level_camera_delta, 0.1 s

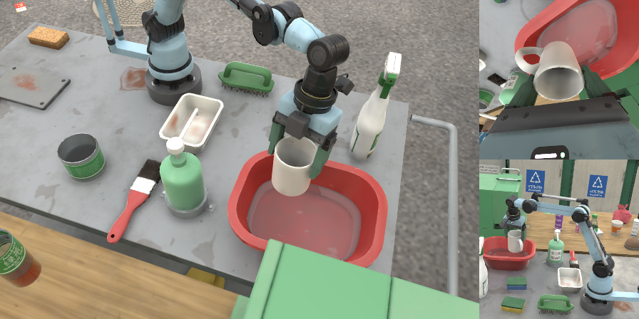R 99 559 431, -14 97 -18, 79 0 -62, 81. Camera 741, -1 79 61, 100 1 0

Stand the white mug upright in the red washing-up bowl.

R512517479500491500485
